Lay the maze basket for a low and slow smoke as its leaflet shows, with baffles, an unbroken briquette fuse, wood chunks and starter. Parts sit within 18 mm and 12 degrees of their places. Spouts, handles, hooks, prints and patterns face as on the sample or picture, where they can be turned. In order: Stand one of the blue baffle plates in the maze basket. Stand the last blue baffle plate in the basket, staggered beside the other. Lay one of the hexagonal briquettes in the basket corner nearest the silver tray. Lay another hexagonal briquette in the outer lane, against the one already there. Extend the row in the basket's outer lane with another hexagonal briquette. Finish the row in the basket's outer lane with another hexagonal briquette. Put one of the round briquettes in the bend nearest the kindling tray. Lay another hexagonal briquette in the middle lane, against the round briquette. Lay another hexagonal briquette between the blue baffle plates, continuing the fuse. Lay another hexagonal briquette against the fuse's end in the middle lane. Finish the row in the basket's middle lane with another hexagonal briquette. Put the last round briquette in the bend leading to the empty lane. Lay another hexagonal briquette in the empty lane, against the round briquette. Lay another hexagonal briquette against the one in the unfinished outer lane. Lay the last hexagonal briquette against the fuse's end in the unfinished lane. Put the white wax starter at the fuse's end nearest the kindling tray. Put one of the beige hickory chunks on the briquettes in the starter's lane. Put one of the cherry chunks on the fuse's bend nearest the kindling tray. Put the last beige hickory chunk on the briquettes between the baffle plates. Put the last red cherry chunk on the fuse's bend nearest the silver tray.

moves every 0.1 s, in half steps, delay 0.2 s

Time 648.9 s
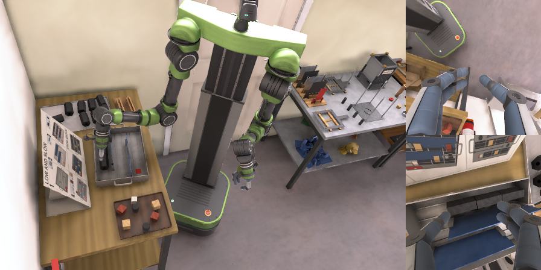C549 R420840504486596522489476597085t500449646i512551646m488550646e498811548 L598831461500600500556500417021t500520646i512482646m488481647e628809545

R421516623511572503500
R434514604510562502500
R449510579508548503500
R470506550
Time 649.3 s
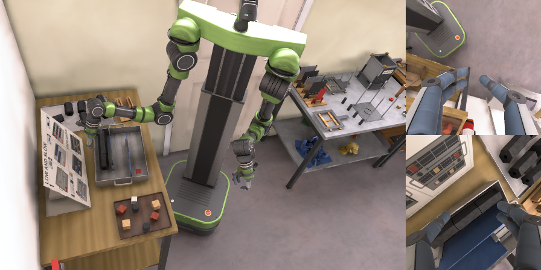C549 R409842520494595531523471593085t500449646i512551646m488550646e494810548 L598831461500600500556500417021t500520646i512482646m488481647e628809545

R485502525504514502500
hold
hold
hold
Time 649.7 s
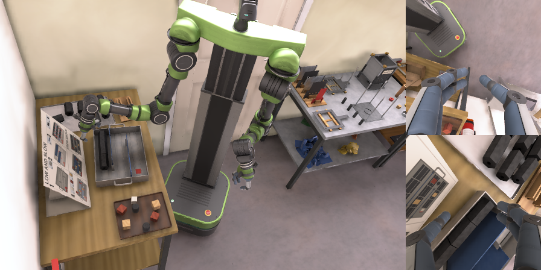C549 R402843531501594535542468585085t500449646i512551646m488550646e490809548 L598831461500600500556500417021t500520646i512482646m488481647e628809545

hold
R501494501 L501496501
R503484500e501486501 L501484501e500486500
R503468500e501468501 L501468501e500468500
R501450501e500452500 L501450501e500452500
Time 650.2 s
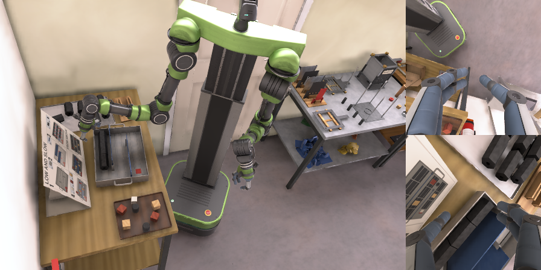C549 R402843531501594535542468585085t500449646i512551646m488550646e489809548 L598831461500600500556500417021t500520646i512482646m488481647e628809545

R503436503e497444500 L503436503e497446497
R503432503e497444500 L503434503e497446497
R503436503e500444500 L503438500e499446499
R501440501e500444500 L503442500e499444499
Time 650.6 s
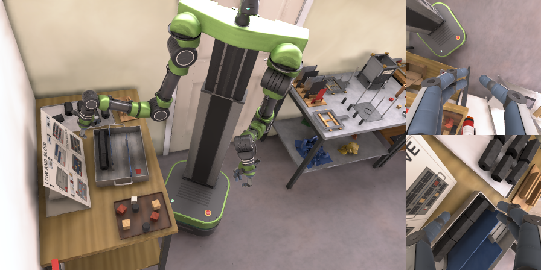C549 R402835531501594535542468585085t500449646i512551646m488550646e489803548 L598823461500600500556500417021t500520646i512482646m488481647e628802545

R501442501e500444500 L501444501e500444500
R501442501e500444500 L501444501e500444500
R501442501e500444500 L503444503e500444500
R501446501e501444501 L503448503e501444501
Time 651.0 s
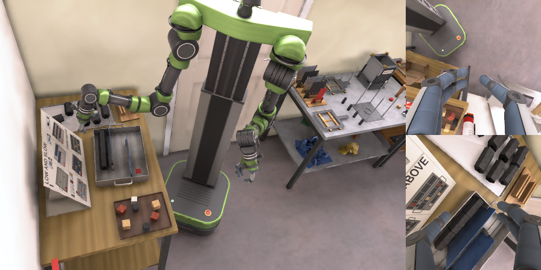C549 R402825531501594535542468585085t500449646i512551646m488550646e489794548 L598813461500600500556500417021t500520646i512482646m488481647e628793544

R501458501e504446502 L503458503e503444506
hold
R504488502
hold
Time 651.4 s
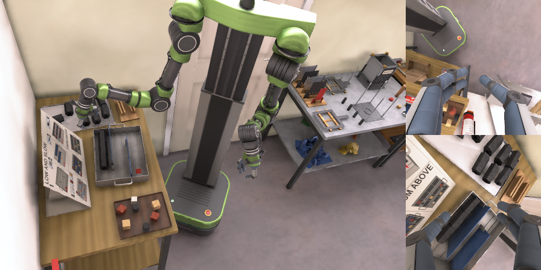C549 R402817531501594535542468585085t500449646i512551646m488550646e489785548 L598805461500600500556500417021t500520646i512482646m488481647e628784544

hold
hold
R501498501
hold
R495504513500506500500t500508500i500491500m500491500
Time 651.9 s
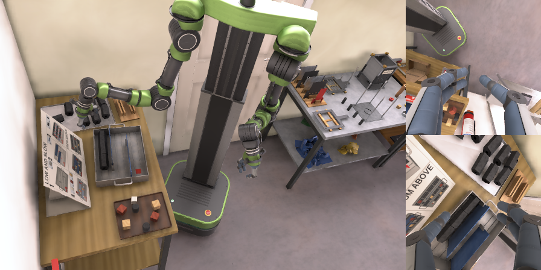C549 R402817531501594535542468585085t500449646i512551646m488550646e490783548 L598805461500600500556500417021t500520646i512482646m488481647e628782545

R484516532503518500500t500511500i500488500m500487500
R466534560504534499500t500511500i500488500m500487500
R448550588507548499500t500501500i500499500m500499500
R436564610507560499500t500506499i500495500m500495500
R429572623509566497500t500503500
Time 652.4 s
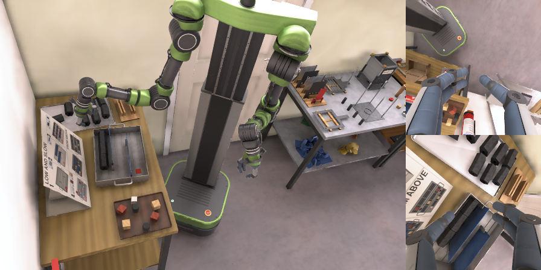C549 R400819535504593536549467581065t500458646i512541646m488540646e488782549 L598805461500600500556500417021t500520646i512482646m488481647e628782545

R429576626509568497500t500505500i500495500
R432576623509568497500t500506500i500495500m500495500
R445574602509556497500t500514498i500490499m500490499
R463568571504538499500t500501500i500499500m500500501
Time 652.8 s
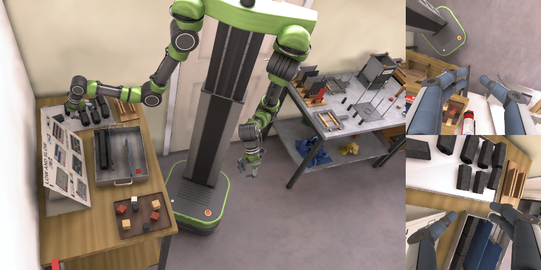C549 R389831553519591536573462557057t500462646i512537647m488536646e477779551 L598805461500600500556500417021t500520646i512482646m488481647e628782545

R482554539503520500500t500497500i500502500m500503500
R494532517t500493501
hold
Rm500501500
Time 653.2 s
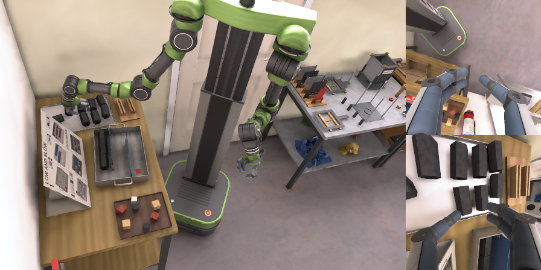C549 R382842566530590532584459536048t500467645i512533646m488533647e466774554 L598805461500600500556500417021t500520646i512482646m488481647e628782545

R501498501
hold
R500502503
R496524501
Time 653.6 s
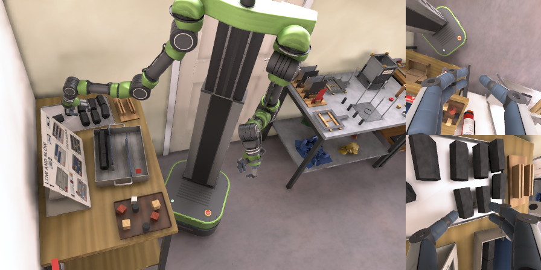C549 R382844567530590533585459535054t500464646i512535646m488535646e465774554 L598805461500600500556500417021t500520646i512482646m488481647e628782545

R491548503501502501500
R494566506
R501572510
R508568514500500500500
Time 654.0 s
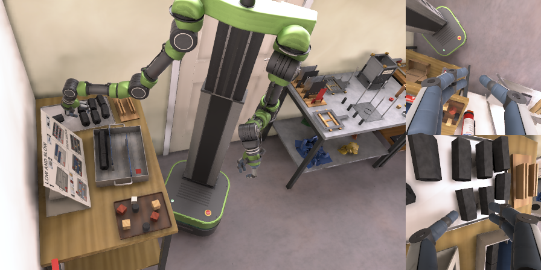C549 R380849567530590533585459534054t500464646i512535646m488535646e464773554 L598805461500600500556500417021t500520646i512482646m488481647e628782545

R512560516
R512540513
hold
R506506503
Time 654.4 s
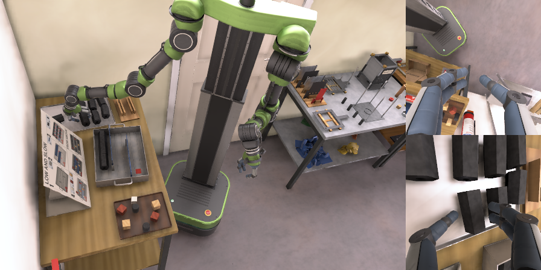C549 R381860569530589533585459534054t500464646i512535646m488535646e460771555 L598805461500600500556500417021t500520646i512482646m488481647e628782545

hold
hold
Rt500504500i500496500m500496500
Rt500505500i500495500m500495500
Rt500505500m500495500
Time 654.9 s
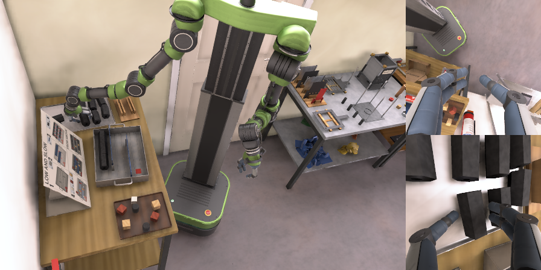C549 R381861570530590533585460534054t500464645i512535646m488535646e459771555 L598805461500600500556500417021t500520646i512482646m488481647e628782545

Rt500505500i500495500m500495500
Rt500505500i500495500m500495500
Rt500505500i500495500m500495500
Rt500499500i500495500m500495500
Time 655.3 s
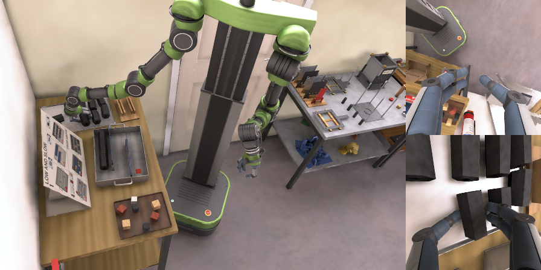C549 R382862570530590533585459534044t500470645i512530646m488531647e460771555 L598805461500600500556500417021t500520646i512482646m488481647e628782545

Rt500499500i500495500m500501500
Rt500505498i500498499m500497499
Rt500513496i500495498m500493498
Rt500519494i500491497m500488497
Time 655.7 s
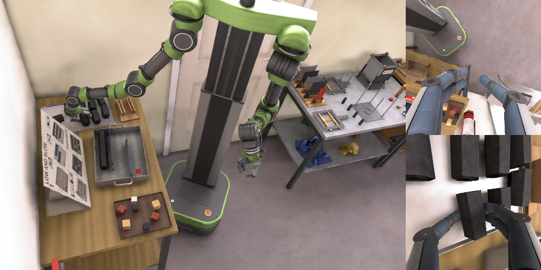C549 R382862570530589533585459534040t500470646i512526647m488528647e460771555 L598805461500600500556500417021t500520646i512482646m488481647e628782545

Ri500489497m500487497
R501492501t500516496i500488497
R501468501t500515496
R503442497500498500500
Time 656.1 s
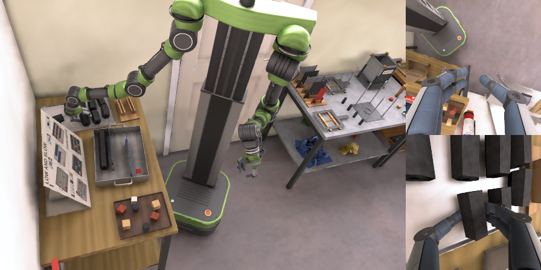C549 R382862570530589533585459534036t500474644i512526646m488528647e459771555 L598805461500600500556500417021t500520646i512482646m488481647e628782545

R509424486500488500500
R518422472500476500500
R528440454500458500500
R538460439500442500500
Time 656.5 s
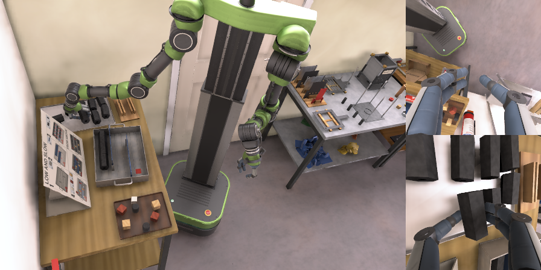C549 R382854569529590534584459537036t500474645i512526646m488528647e463773555 L598805461500600500556500417021t500520646i512482646m488481647e628782545

R546476426500432500500
R547484422500428500500
R549486421500426500500
R549486421500424500500
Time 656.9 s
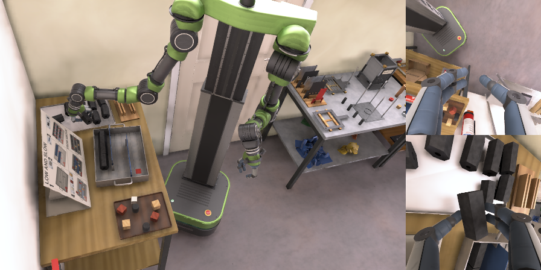C549 R387847559516590541568459561036t500474645i512526646m488528647e474778552 L598805461500600500556500417021t500520646i512482646m488481647e628782545

R549486421500424500500
R549486421499426499500
R549486421499426499500
R547486422499426499500
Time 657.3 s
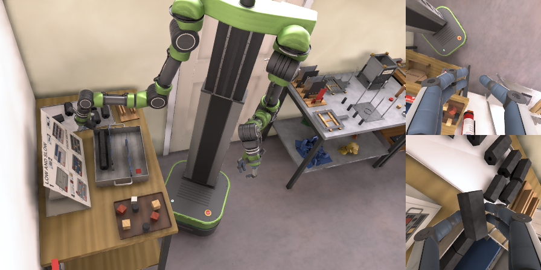C549 R394845546497589545537459584036t500474645i512526646m488528647e486782550 L598805461500600500556500417021t500520646i512482646m488481647e628782545

R547486422500424500500
R547486422500424500500
R547484422500426500500
R547484425499426499500
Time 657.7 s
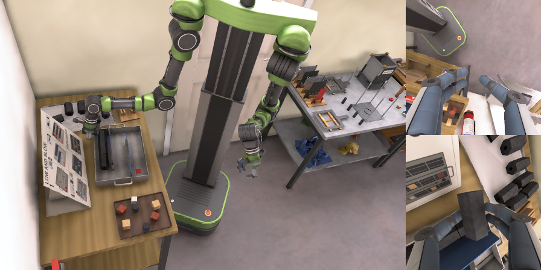C549 R401843532479589540499459591036t500474645i512526646m488528647e495784550 L598805461500600500556500417021t500520646i512482646m488481647e628782545

R547486425499426499500
R547486425499424499500
R546486423500424500500
R546486423500424500500
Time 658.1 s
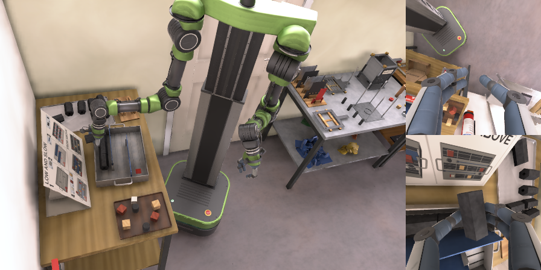C549 R409841519465589528461459582036t500474645i512526646m488528647e501785551 L598805461500600500556500417021t500520646i512482646m488481647e628782545

R546486423500426500500
R546486423499426499500
R544486425499426499500
R544486425499424499500
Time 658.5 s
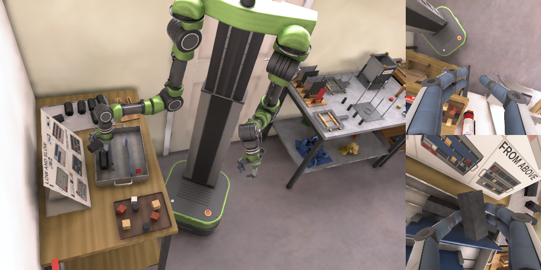C549 R416839506456589511430458559036t500474645i512526646m488528647e504785551 L598805461500600500556500417021t500520646i512482646m488481647e628782545

R544486425499424499500
R544486425500426500500t500514496i500487496m500486496
R541488427500428500500
R540494432500432500500
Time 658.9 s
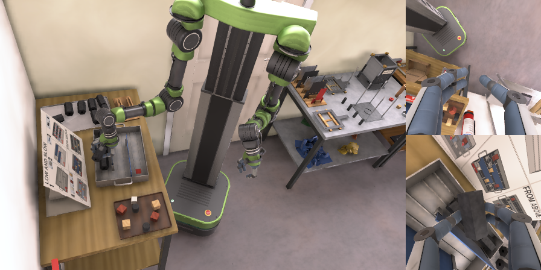C549 R422838495456589494414459529036t500474645i512526646m488528647e503785550 L598805461500600500556500417021t500520646i512482646m488481647e628782545

R532520444499444499500
R524548461499458499500
R513566479
R507566493500488500500
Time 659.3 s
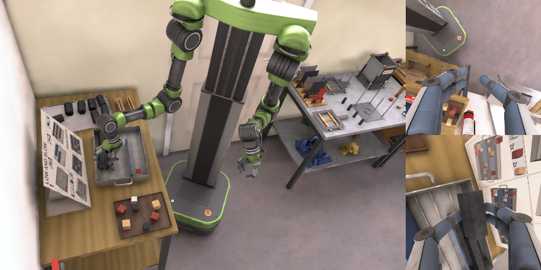C549 R429839482462590477409459492036t500474645i512526646m488527646e501785547 L598805461500600500556500417021t500520646i512482646m488481647e628782545

R504548499
hold
hold
hold
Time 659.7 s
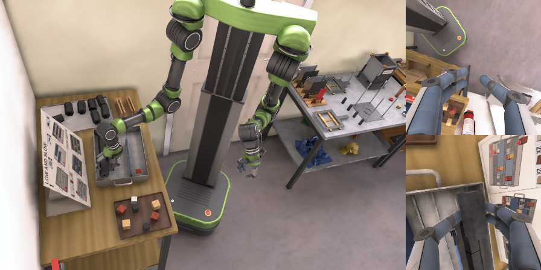C549 R430849480464590474410459484036t500474645i512526646m488527646e500784546 L598805461500600500556500417021t500520646i512482646m488481647e628782545

hold
R503512500497504500500
R504524499494506500500
R503534500
R503536500
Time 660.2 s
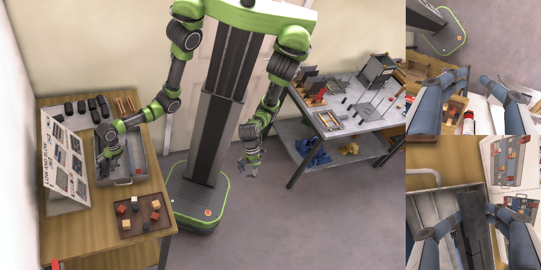C549 R430850479464590474410459485036t500474645i512526646m488527646e500784546 L598805461500600500556500417021t500520646i512482646m488481647e628782545

R503536503
R501536501
R503534503
R501532501
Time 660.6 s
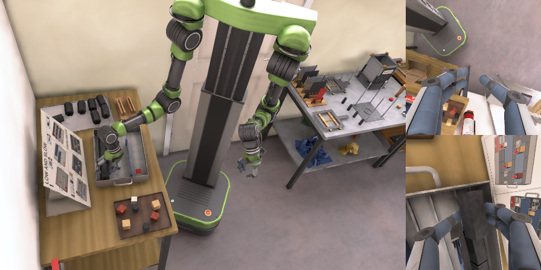C549 R430855479464589473410459488036t500474645i512526646m488527646e500784546 L598805461500600500556500417021t500520646i512482646m488481647e628782545

R501522501
hold
hold
hold
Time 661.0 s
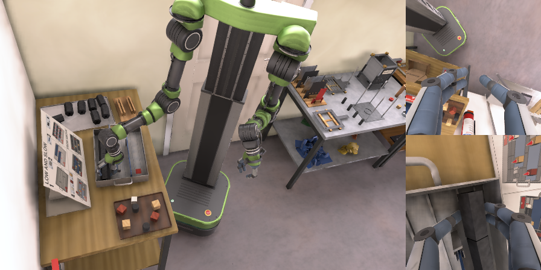C549 R430861479464589473410459488036t500474645i512526646m488527646e499784546 L598805461500600500556500417021t500520646i512482646m488481647e628782545

hold
Rt500507498i500494498m500493498
Rt500499500i500499500m500499500
Rt500498500i500501500m500501500
Rt500497500i500503500m500503500
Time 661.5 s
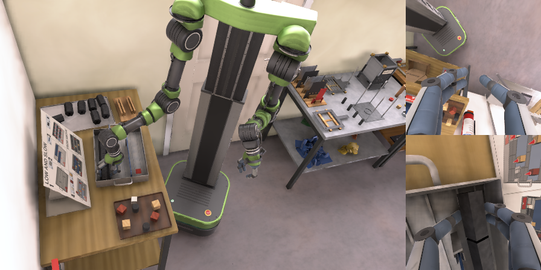C549 R430862479463589473410459487037t500473645i512526646m488528646e499784545 L598805461500600500556500417021t500520646i512482646m488481647e628782545

hold
hold
Rt500499500i500502500
Rt500498500
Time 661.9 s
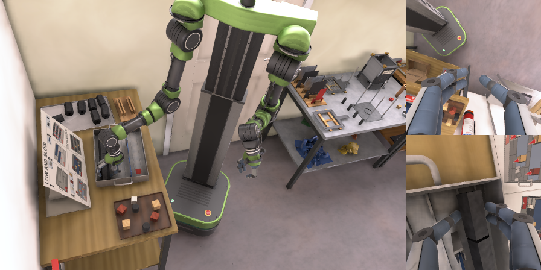C549 R430862479463589473410459488043t500470645i512529646m488531647e499784545 L598805461500600500556500417021t500520646i512482646m488481647e628782545

R506488506t500498501
R514468512i500501500
R518440513
R517412512
R518402499501506499500
R529406478503516494500
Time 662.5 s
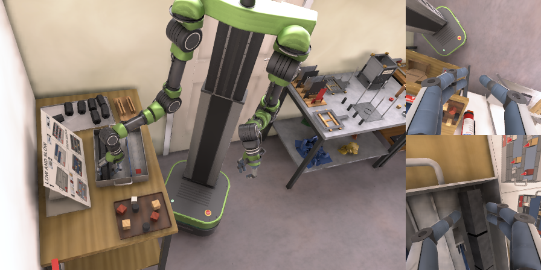C549 R431858480464589473410459488046t500468646i512530646m488531647e502785547 L598805461500600500556500417021t500520646i512482646m488481647e628782545

R548428449506532492500
R571456415507550485500
R589478390509562480500
R603492377508572476500
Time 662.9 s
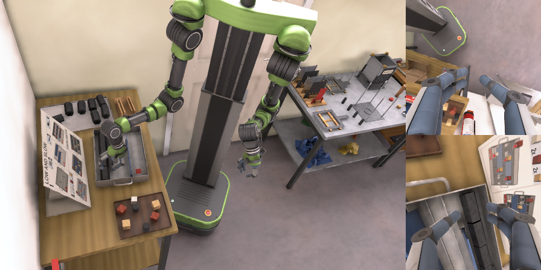C549 R436843478463590477408461494046t500468646i512531646m488531647e503785548 L598805461500600500556500417021t500520646i512482646m488481647e628782545

R608496372506576475500
R611498373502578473500
R609498371499578473500
R609500371496578473500
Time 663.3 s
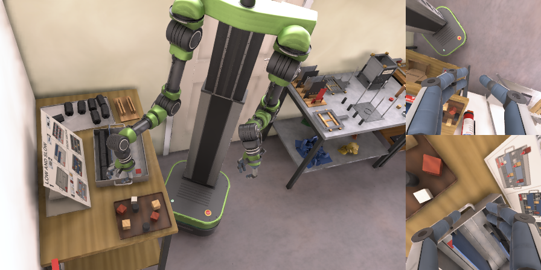C549 R451841459468595495408471527046t500468646i512531646m488531647e500783539 L598805461500600500556500417021t500520646i512482646m488481647e628782545

R608500372492578474500
R608500372489580474500
R606500377485578476500
R600504382485576478500
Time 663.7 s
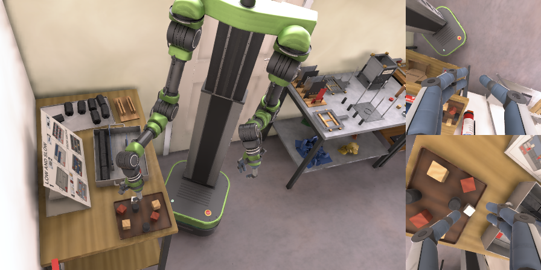C549 R469841438482598506426483565046t500468646i512531646m488531647e498780527 L598805461500600500556500417021t500520646i512482646m488481647e628782545

R584516403486562483500
R557532432489544488500
R532534464492526494500
R513524485494512497500
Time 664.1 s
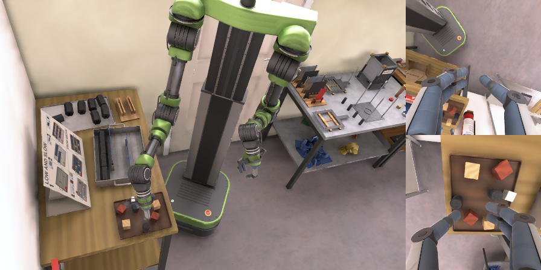C549 R485842419497600504457495590046t500468646i512531646m488531647e500777517 L598805461500600500556500417021t500520646i512482646m488481647e628782545

R503512497
hold
hold
hold
